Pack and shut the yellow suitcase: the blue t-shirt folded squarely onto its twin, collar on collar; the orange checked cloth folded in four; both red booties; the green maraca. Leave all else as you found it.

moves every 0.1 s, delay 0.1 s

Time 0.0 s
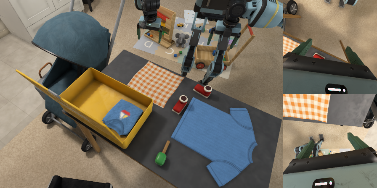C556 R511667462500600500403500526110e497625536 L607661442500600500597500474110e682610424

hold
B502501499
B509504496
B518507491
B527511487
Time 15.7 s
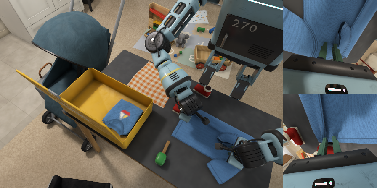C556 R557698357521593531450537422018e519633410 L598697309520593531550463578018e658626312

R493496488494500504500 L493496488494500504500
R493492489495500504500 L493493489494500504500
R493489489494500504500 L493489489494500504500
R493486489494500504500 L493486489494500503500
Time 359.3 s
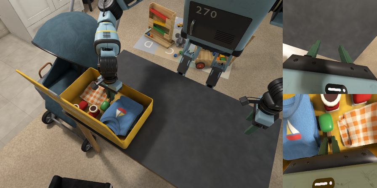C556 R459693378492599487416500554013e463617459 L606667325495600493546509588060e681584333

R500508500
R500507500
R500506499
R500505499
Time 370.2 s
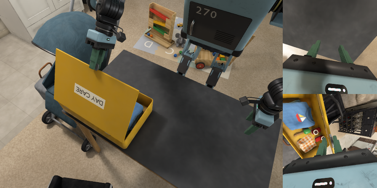C556 R455623366466577446459436435021e454588469 L606667325495600493546509588060e681584333

R510515516497500502500
R510516516497500502500
R510517516496500502500
R510518516496500502500
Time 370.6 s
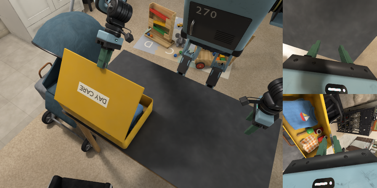C556 R460630374463572442461431439021e454591477 L607667325495600493546509588060e681584333

R510518515496500502500
R509519514497500502500
R508520513497500502500e502504512
R508520513497500502500
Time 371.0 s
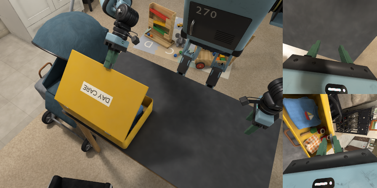C556 R464638380460568438463426443021e455594484 L607667325495600493546509588060e681584333

R508520513497500502500
R508522512497500502500
R507521511496500502500
R507522510496500502500
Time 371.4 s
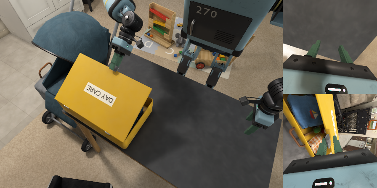C556 R467647385458563435466423447021e456597488 L607667325495600493546509588060e681584333

R506523509497500502500
R505522508497500502500
R504520507497500502500
R504519506
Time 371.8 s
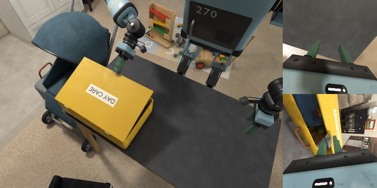C556 R470656389456558432468419451021e458602491 L606667325495600493546509588060e681584333

R503517504499500501500
R502514503498500501500
R502511503
R501509502
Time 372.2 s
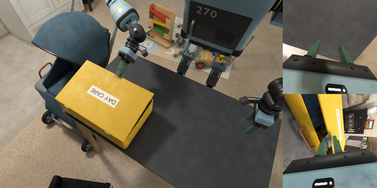C556 R471663391455556430470417453021e459605491 L606667325495600493546509588060e681584333

R501506501
R500504501
R500502501
hold
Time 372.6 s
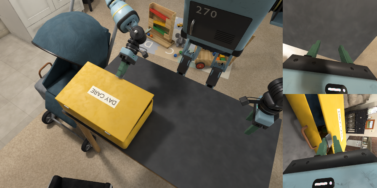C556 R471666391455556430469417453021e459607491 L607667325495600493546509588060e681584333

hold
R500500500
hold
R500502500
R500504500499500501500e499500498
R501506501
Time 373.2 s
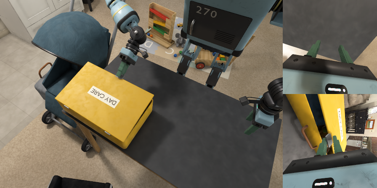C556 R471666392455556430470417453021e459607491 L607667325495600493546509588060e681584333

R501506501499500500503
R501507501
R501508501
R501508501499500501500
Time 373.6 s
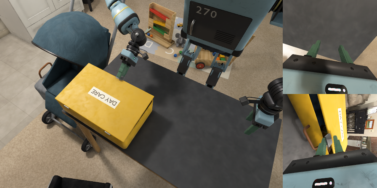C556 R472669392455555430470416454024e460608491 L606667325495600493546509588060e681584333

R500508501
R500508500
R500507500500500500503
R500506500
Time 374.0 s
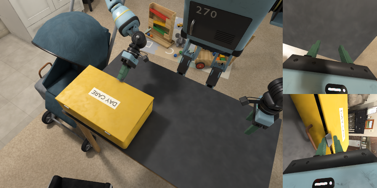C556 R472673392454554429471416455025e460610490 L606667325495600493546509588060e681584333

R501506501
R501506500499500500500
R500505500499500500503
R500504501
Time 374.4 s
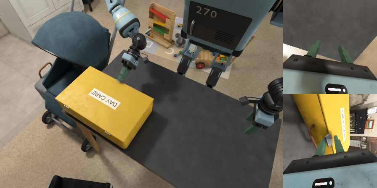C556 R472676392455553429471415456030e461611490 L607667325495600493546509588060e681584333

R500503501
R500502500
hold
hold
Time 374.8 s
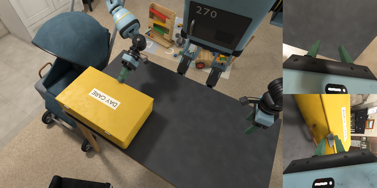C556 R472677393454553429471415456030e461612490 L607667325495600493546509588060e681584333

R502499504501500500503
R505499508501500500506
R506499511502500499500
R507499512502500498504
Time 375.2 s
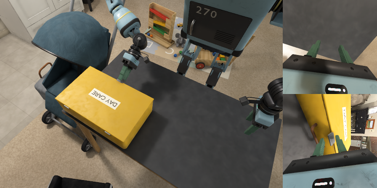C556 R473676395454554429471416455036e461612491 L606667325495600493546509588060e681584333

R508498513502500498500
R509498514503500498507
R508497513505500497500
R508496513508500496508
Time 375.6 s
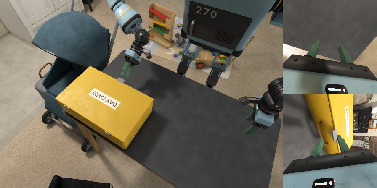C556 R477676400456559432468419451047e461610494 L606667325495600493546509588060e681584333

R508494513510500494500
R508494512511500493509
R507493512512500493500
R507493512512500493508
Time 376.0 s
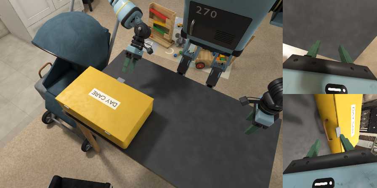C556 R481673406462572442461431440064e460605496 L607667325495600493546509588060e681584333

R507492511512500493500
R506491510512500493508
R505491509511500493500
R505491508510500493505e497489497
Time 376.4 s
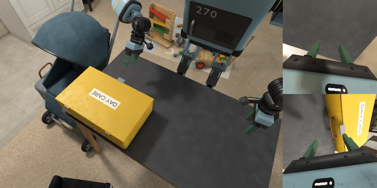C556 R484669411471585455454447429080e459601497 L607667325495600493546509588060e681584333

R504491507509500494500
R503492506509500495505
R502493504508500496500
R502494503506500496500
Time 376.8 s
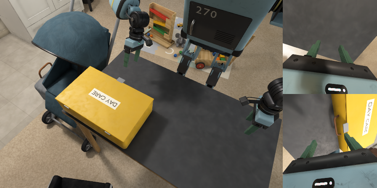C556 R486666414479592467450461422090e458597496 L607667325495600493546509588060e681584333

hold
hold
R500500500
hold
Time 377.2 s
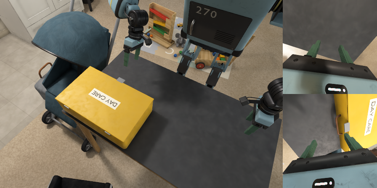C556 R486664414482594471449465421090e458596495 L606667325495600493546509588060e681584333

hold
hold
hold
hold
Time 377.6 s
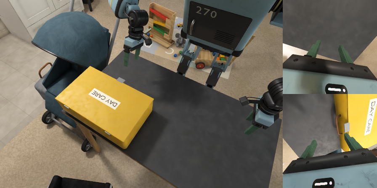C556 R486664414482594471449465421090e458596495 L606667325495600493546509588060e681584333

hold
hold
hold
hold
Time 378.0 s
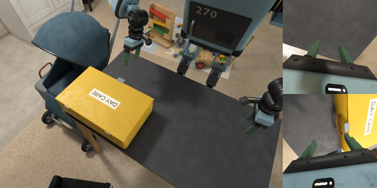C556 R486664414482594471449465421090e458596495 L606667325495600493546509588060e681584333

done
